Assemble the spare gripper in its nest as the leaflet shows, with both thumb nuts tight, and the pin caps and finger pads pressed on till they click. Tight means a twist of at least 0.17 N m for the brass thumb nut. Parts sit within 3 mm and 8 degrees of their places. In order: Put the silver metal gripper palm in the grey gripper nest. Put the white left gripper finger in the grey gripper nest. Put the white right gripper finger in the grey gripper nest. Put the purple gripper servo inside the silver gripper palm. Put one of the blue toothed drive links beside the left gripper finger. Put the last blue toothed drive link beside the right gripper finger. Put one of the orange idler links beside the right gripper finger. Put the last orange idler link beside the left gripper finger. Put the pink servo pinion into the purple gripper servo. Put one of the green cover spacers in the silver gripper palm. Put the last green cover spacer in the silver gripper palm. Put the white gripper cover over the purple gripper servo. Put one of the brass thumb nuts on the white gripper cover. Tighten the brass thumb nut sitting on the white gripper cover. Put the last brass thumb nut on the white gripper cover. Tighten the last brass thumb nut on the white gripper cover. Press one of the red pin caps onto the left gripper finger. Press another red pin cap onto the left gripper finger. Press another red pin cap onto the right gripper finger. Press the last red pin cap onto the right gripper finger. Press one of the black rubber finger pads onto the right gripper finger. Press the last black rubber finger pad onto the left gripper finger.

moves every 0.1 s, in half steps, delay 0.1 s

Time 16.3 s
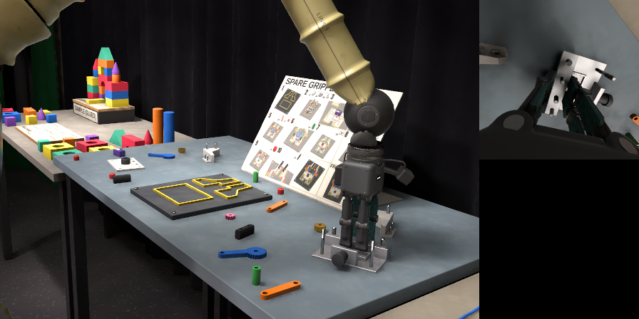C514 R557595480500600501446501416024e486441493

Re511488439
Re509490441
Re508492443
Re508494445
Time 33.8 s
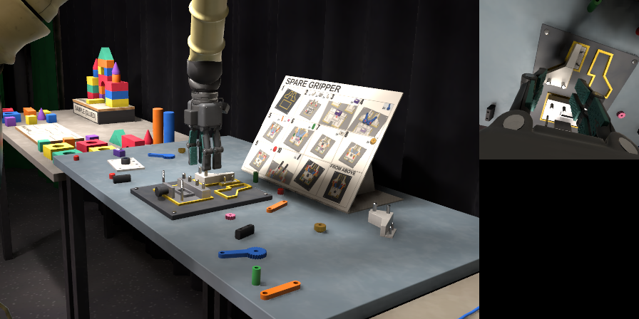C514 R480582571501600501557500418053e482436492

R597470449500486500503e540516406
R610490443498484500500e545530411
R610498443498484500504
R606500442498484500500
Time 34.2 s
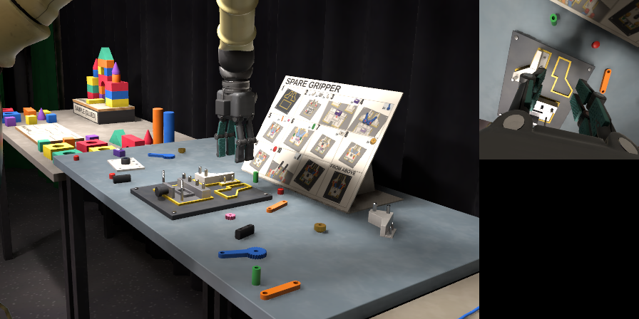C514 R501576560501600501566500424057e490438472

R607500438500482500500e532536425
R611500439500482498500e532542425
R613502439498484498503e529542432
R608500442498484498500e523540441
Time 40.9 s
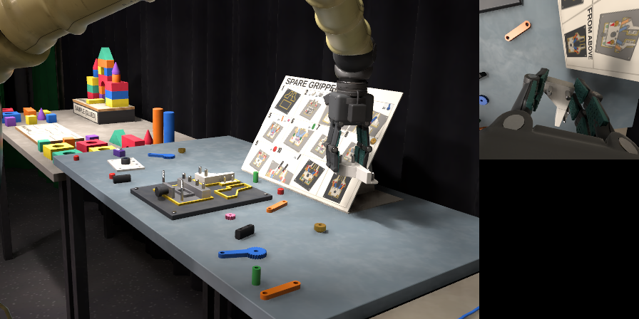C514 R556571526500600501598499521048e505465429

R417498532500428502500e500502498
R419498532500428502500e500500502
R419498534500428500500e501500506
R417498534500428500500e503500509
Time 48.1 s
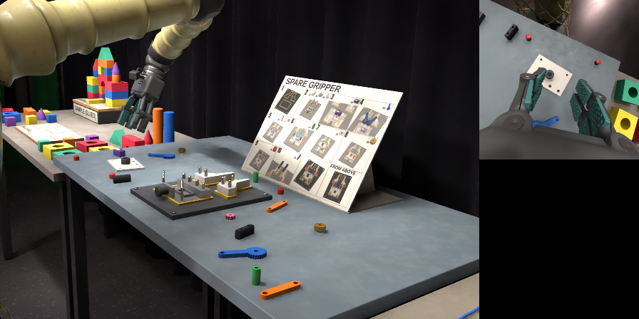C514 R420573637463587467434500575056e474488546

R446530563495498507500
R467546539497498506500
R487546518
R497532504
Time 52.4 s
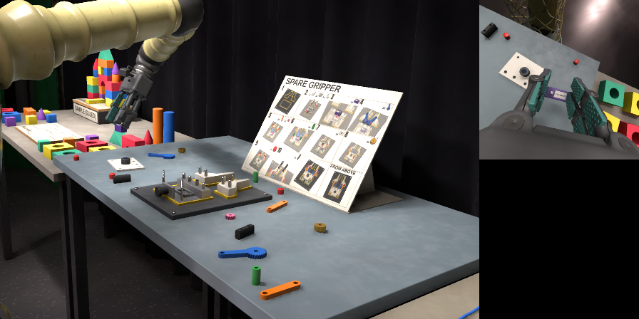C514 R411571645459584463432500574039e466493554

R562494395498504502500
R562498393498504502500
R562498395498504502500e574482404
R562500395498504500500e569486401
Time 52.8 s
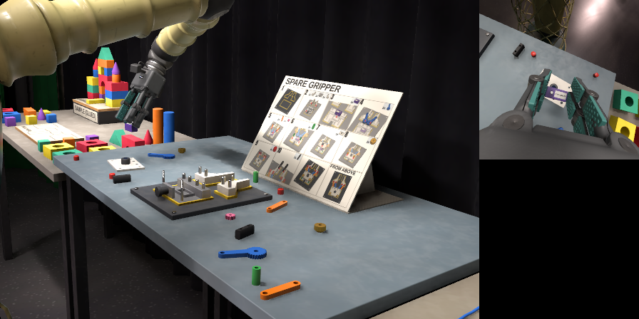C514 R422568626458583464435499576039e484484535

R562502393498504500500
R562500393498504500500
R562498393498504502500
R562500395498504502500e548492393
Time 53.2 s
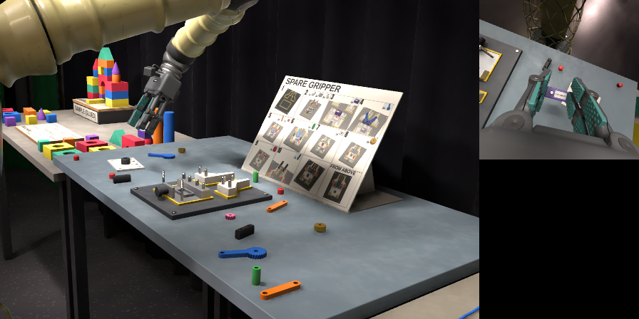C514 R437567601457583466438499578039e498480512

R562502395498504500500e545496388
R562502393498504500500
R560500395498504500500
R560500395498504500500
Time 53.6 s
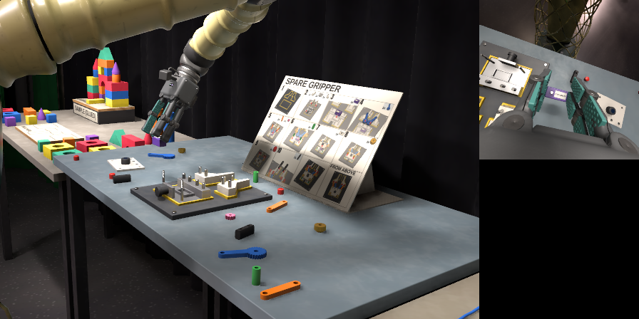C514 R449567581455583467440499580039e507479488

R562504395498504500500e521504386
R559510399e519514386
R550536416498502500500
R533562439498502500500
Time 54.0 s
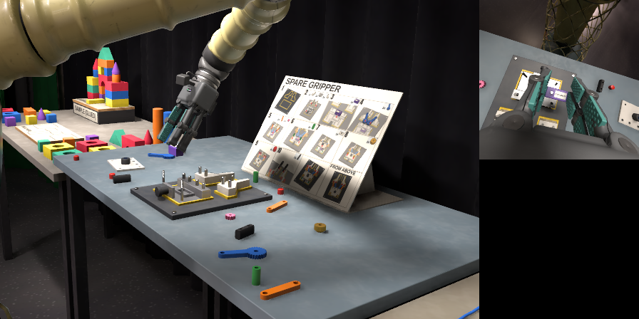C514 R464568556454583469443499582039e512479463

R518570467
R506562487500500500500
R501542496
R500524500
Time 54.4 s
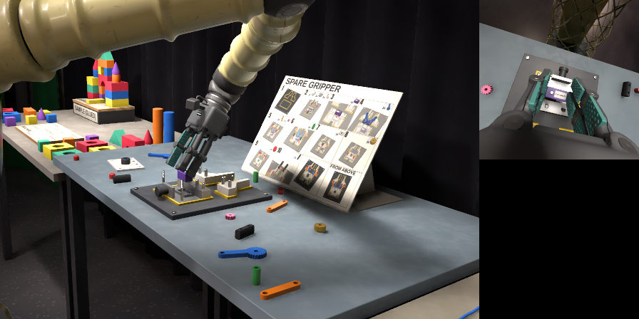C514 R469580547454583469444500583039e514485457

R500510500
hold
R498500502
hold
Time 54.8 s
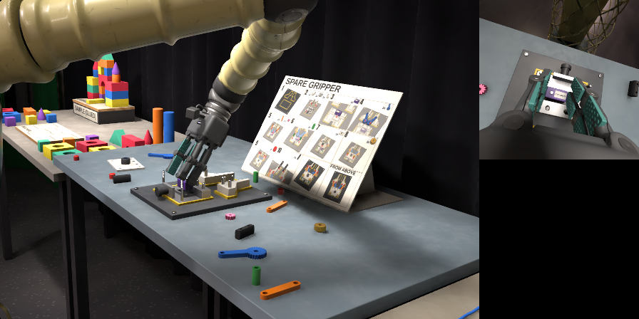C514 R469585547454583469444500583039e515486458

R500500502
hold
hold
hold
R500504500
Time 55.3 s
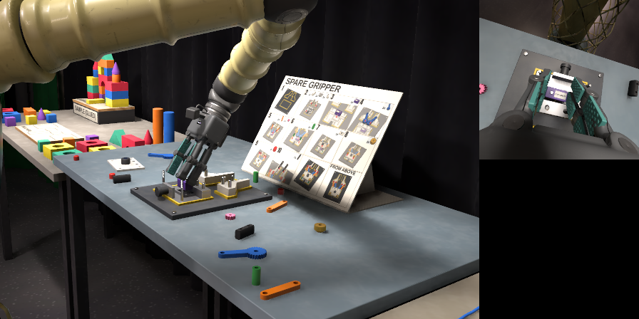C514 R469585547454583469444500583039e515486458

R500508500498498500500
R498510500
R498508500e504514501
R500508498e503510496
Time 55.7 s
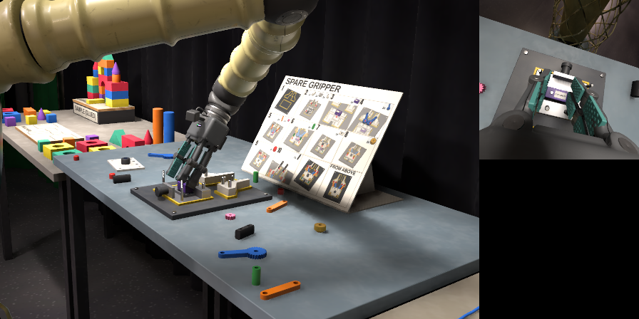C514 R469587547454583468444501583039e515487459

R500508500
R500506502
R500506502
hold
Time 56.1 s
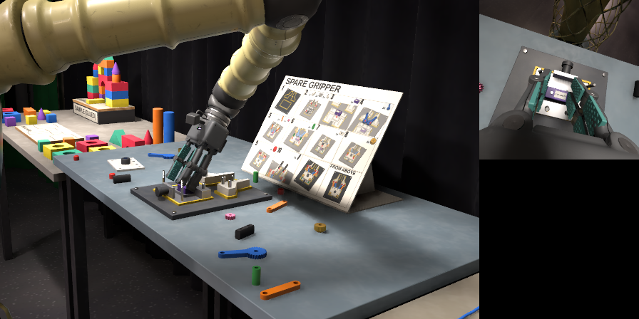C514 R469589547454583468444500583039e515489459

hold
R498502500500500500510
hold
R500498500
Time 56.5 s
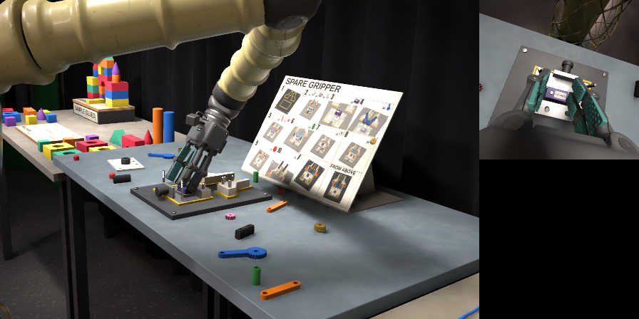C514 R469589547454583468444500583048e515489459

R500484500
R500466500
R499446504500502500493
R496432513500504498491e494472491
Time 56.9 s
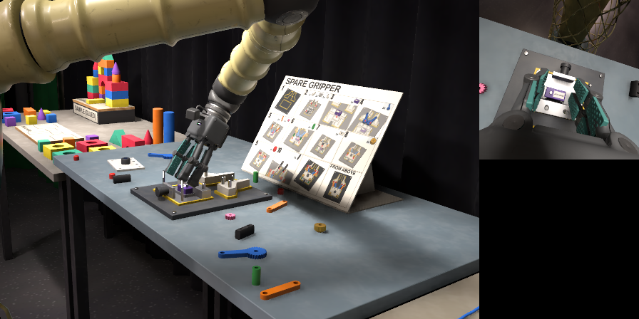C514 R469584547454583468444500583049e515487459

R485430546503510494500
R473444580506518491500
R467468604506524489500
R465490614506526487500
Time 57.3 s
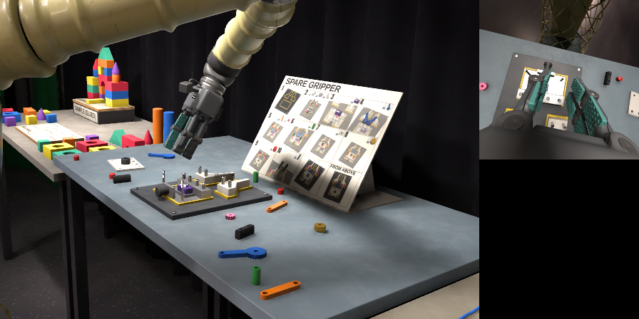C514 R465571560455586476452500588040e513479462

R465502616507528485500e480480590
R466502618507528483497e475480593
R464502618507528485500e469476594
R462502619507528485500e460474598
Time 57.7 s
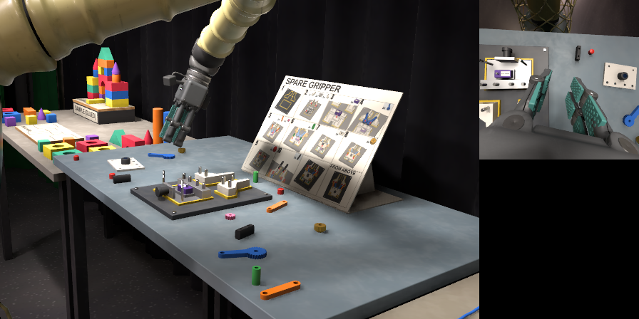C514 R458571581461591486469501595037e508474481

R464502619505528483500e453474601
R464502618503528482497e447472602
R464502618503528482500e439472603
R464502618503528482500e432476604
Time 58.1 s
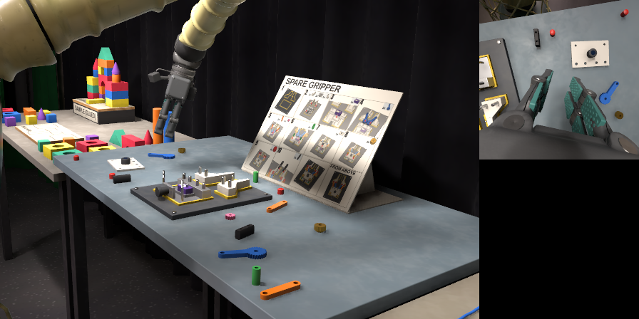C514 R449571610471596496492502600034e497468504

R466502618503528482500e426482604
R467504616501528482500e418484603
R467510616499528482500e412494604
R466518610499526484497e413508600
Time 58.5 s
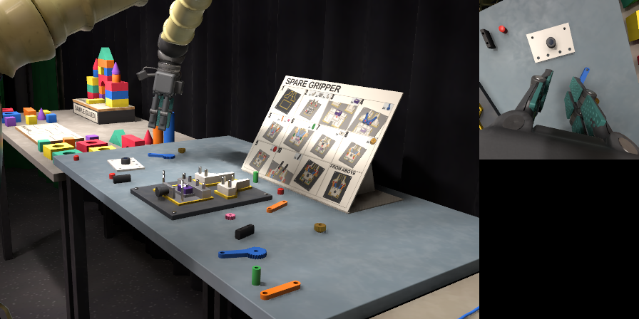C514 R442571635483599501512501599034e481465527

R475548583500520488500e434528584
R486574552502514490500e458540562
R496578524
R499566506
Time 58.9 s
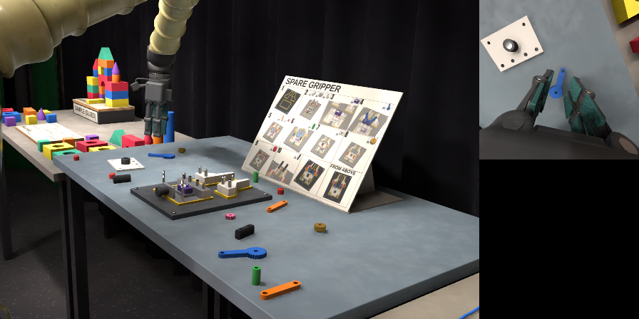C514 R437583651491600501526501597031e467470545

R500544500
R500526498
R500512498
R500506500
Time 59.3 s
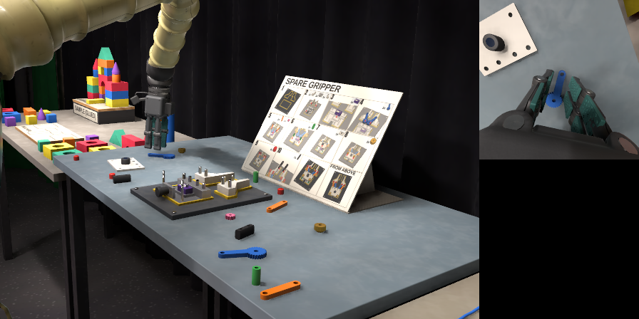C514 R437591651492600502526500597031e466475548

R502502500
hold
hold
hold
hold
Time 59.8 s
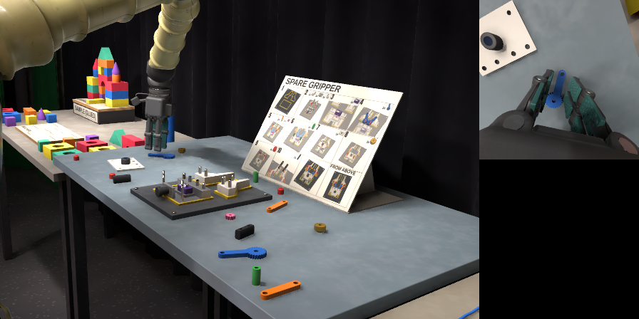C514 R437592652492600502526500597031e466476548

hold
R498512502
R496524501
R496526501
R498520502
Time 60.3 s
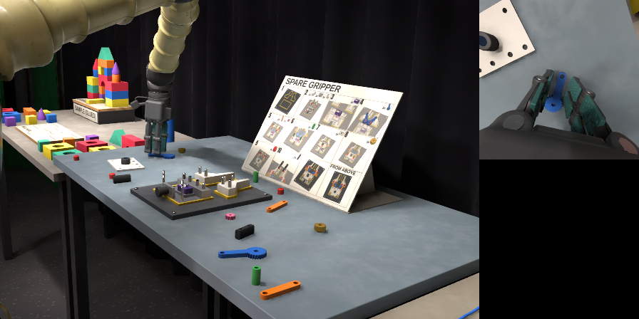C514 R436595652492600502526500597031e466477549

R498510502
hold
R500500500
R500500498500500500490
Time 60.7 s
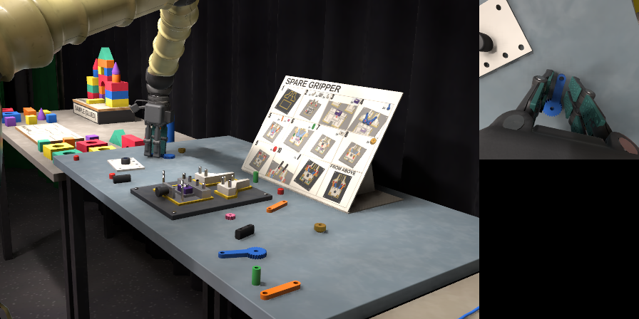C514 R436597652492600502526500597031e465479550

hold
R500500500
hold
R500500500500500500479
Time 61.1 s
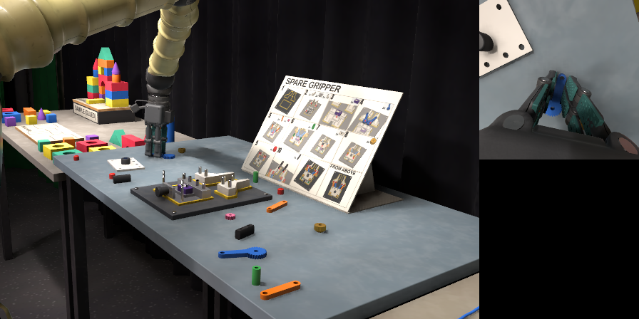C514 R436597652492600502526500597021e465479550

hold
hold
hold
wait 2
R498484500
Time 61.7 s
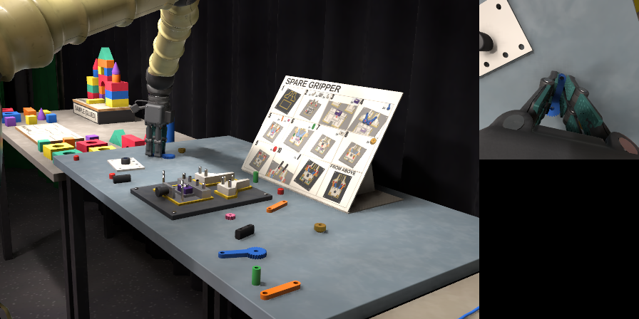C514 R436597652492600502526500597014e465479550

R500462500
R502428498500502500500e504462480
R506406489498508500500e506446469
R520412457498528500500
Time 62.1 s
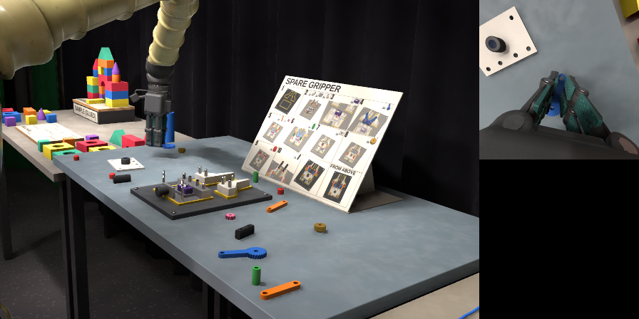C514 R437586652492600502527500596014e466474548

R536436423500548500500
R547464401500562502500
R550486391500570502500e516420424
R553500390498572500500e505424428
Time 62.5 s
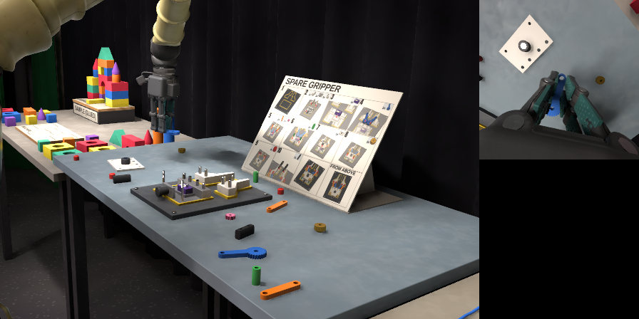C514 R443575638493600505555499583014e469455534

R553500390498572500500
R551498387498572500500
R553498386498572500500
R555500388498572500500
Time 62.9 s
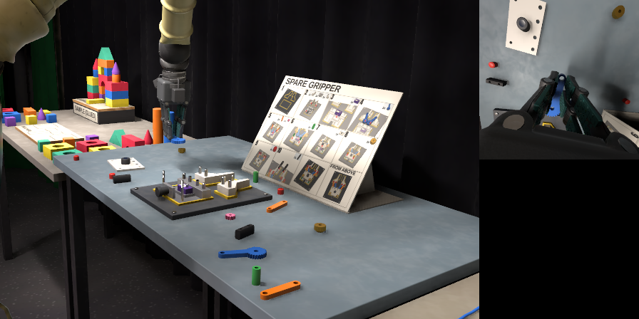C514 R456575611497600509593500536014e468438519

R553500390498572500500
R551498389498572500500e467444457
R551498389498570500500e466450461
R550500395498566500500e465458471
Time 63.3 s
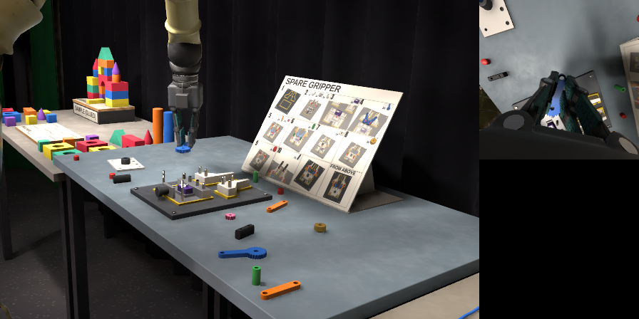C514 R468574586501600510598500482014e461425508

R545506407498562500500e467468482
R533518429498548500500e476484500
R523528449496532499500e487500514
R513528474496518497500e494506521
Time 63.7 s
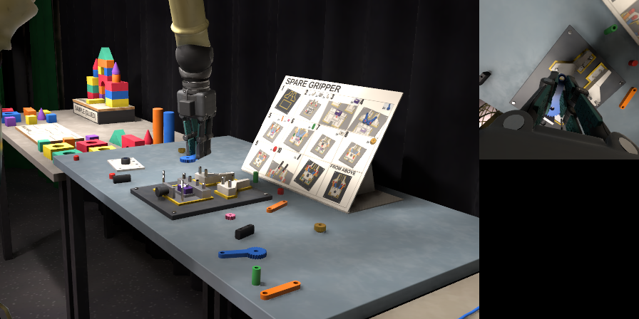C514 R477577568504600508583501445014e455418503

R504522491e499508518
R498510500500500500500e500506512
R498504502
hold
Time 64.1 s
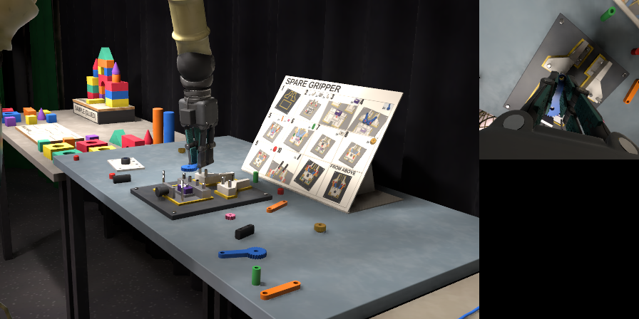C514 R478581566505600507580500440014e455419506

hold
hold
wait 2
R500502502500498500500
R502504502502496500500
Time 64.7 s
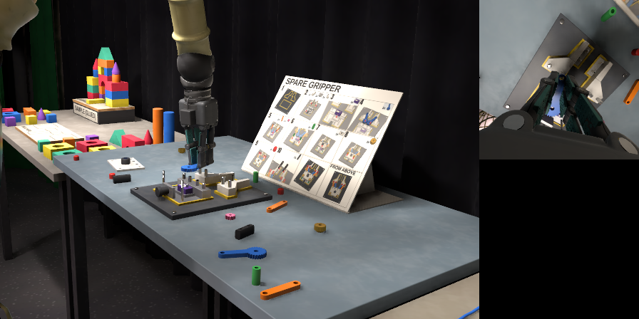C514 R478581566505600507580500441014e455419507

R502506502502496500500
R500508500
R500510500
R500510500
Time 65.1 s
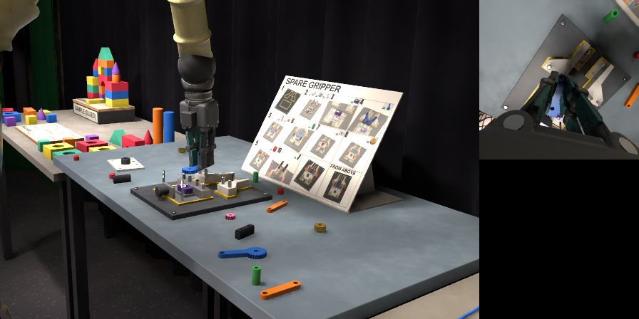C514 R478583566505600508582501442014e456420507

R500510500
R500508500
R500508500
R498510500
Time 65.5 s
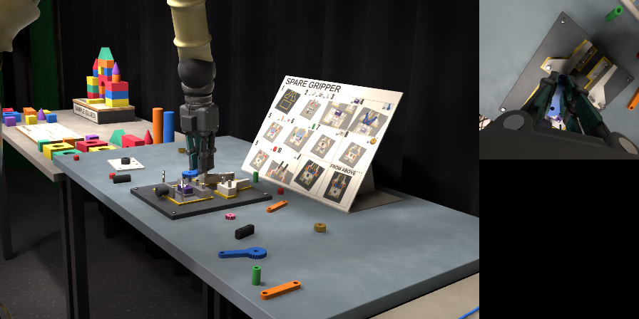C514 R478585566505600508582501442014e457422509

R500510502
R500510500
R500510500
R498510500
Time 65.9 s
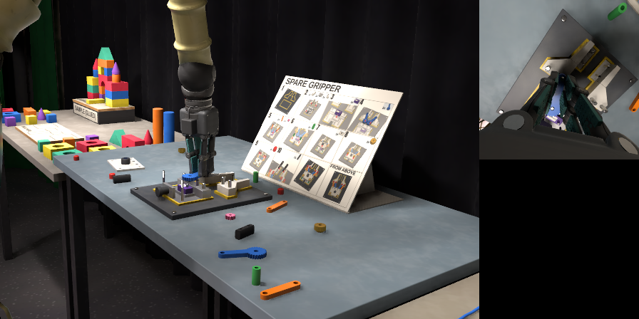C514 R478587567505600508582500442014e457423510

R500508500
hold
R500502500
hold
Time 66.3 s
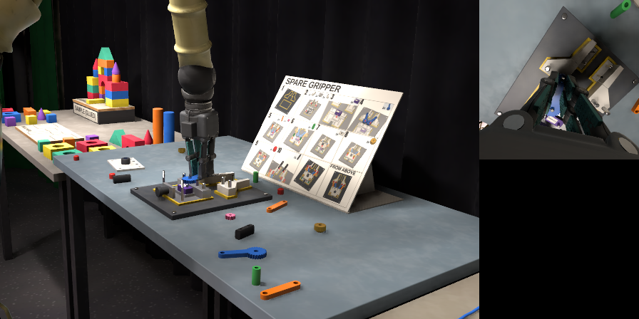C514 R478588567505600508582501442014e457424511

hold
R500500500
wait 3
R500500500500500500510
hold
R500494500
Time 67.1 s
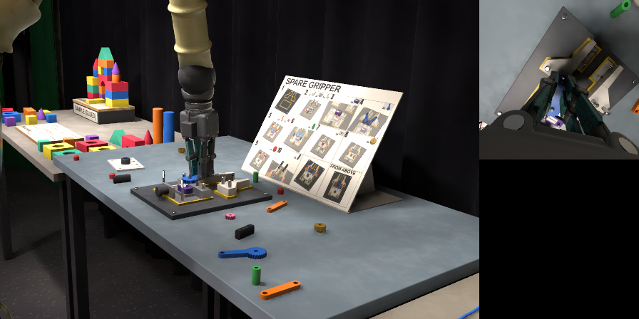C514 R478588566505600508582501442018e457424511

R500480500
R499462496500498500500
R501440486500490500493
R506432467500476500494
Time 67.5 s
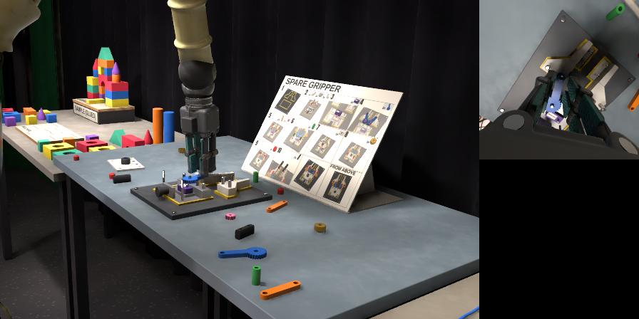C514 R478584566505600508582501443025e457421508

R513446437500456500500
R518470414500438500503
R520488404500430500500
R520498402500430500500e569522358
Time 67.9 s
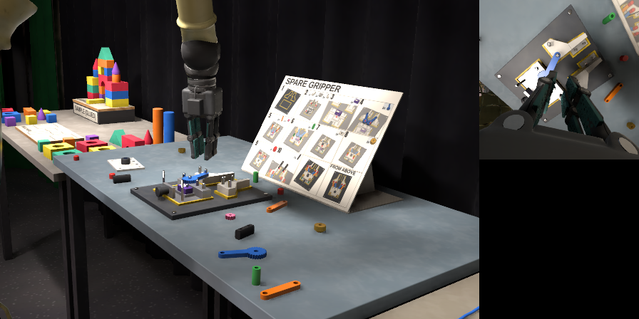C514 R480573556503600509593500464020e463415484

R520502402500430500500
R520502402498430500503
R520500404498430500500
R518502404498430500500
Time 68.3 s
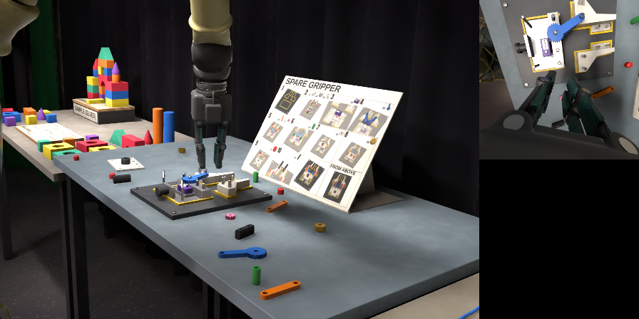C514 R485573532498599510597500523024e476421453

R520502404498430500500e527558350
R520502402498430500503e517562351
R520500402498430500500e503560358
R520500402498430500500e491560368
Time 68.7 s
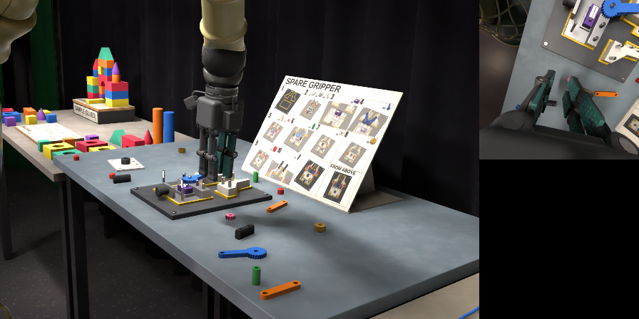C514 R489573513494600508576499565026e482434419

R520500404498430500500e482558377
R518500412498438498503e477552394
R513502437498456498500e482534432
R508504457496468499500e489520461
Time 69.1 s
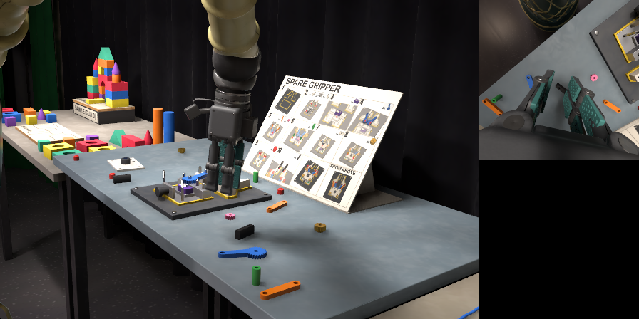C514 R494573490492600505528498596030e479447391

R506504465496474499500e486498485
R506502467498476500500e477460514
R506504465498474500500e468416553
R509528459498470500500e481428562
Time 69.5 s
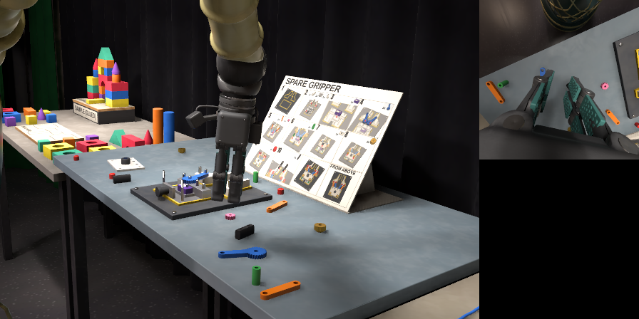C514 R496574481491600502507498600030e475447386

R510556455498466500500e505456564
R509568463500476500500e521472573
R503564482500490500500
R498544498
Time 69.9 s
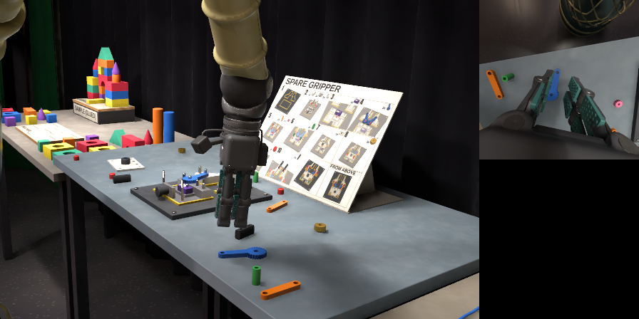C514 R498585472491600500485499599030e475436400

R498526502
R500512500
hold
R500500502
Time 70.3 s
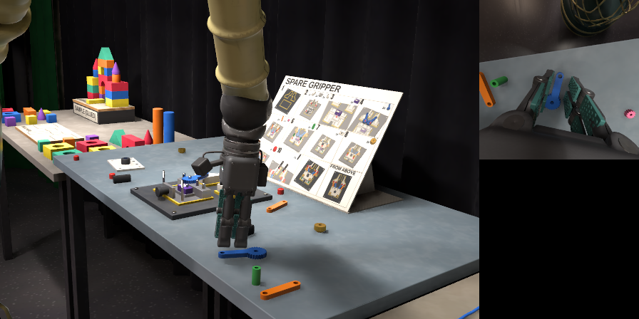C514 R498592472491600499484499599030e480438405

hold
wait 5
R498500502
hold
R498498502
